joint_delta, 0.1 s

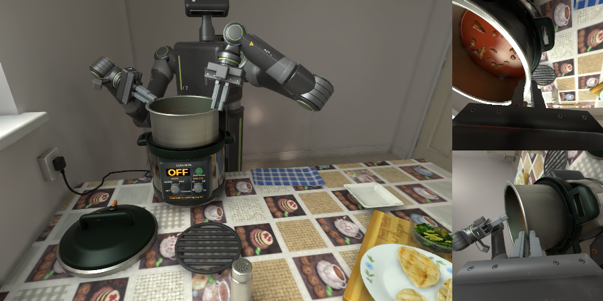R joints 50 -14 96 67 -110 -130, 478 118 1085, -24 87 -43, 13 -41 -90, 8. L joints 37 75 136 91 -109 78, 408 340 1085, 37 -4 -93, -32 93 -17, 12. Torso joints 664. Camera 995 812 1281, -73 -54 -42, -60 80 0

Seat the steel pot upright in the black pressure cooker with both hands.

R503502503502499504492 L505511500506507502488 T474
